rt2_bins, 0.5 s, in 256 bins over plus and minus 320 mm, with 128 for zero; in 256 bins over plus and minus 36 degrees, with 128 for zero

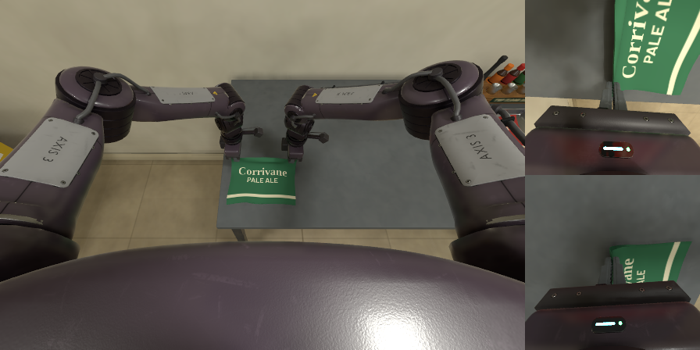R 546 -110 50, 0 0 -100, -100 2 0, 2. L 554 99 50, 0 0 -100, -100 3 0, 2. Base. Head 0 62. Camera 123 0 729, 46 0 -89, 0 -100 0

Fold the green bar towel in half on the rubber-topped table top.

0 136 127 121 128 128 128 254 136 127 120 128 128 128 254 128 128 128 128 128
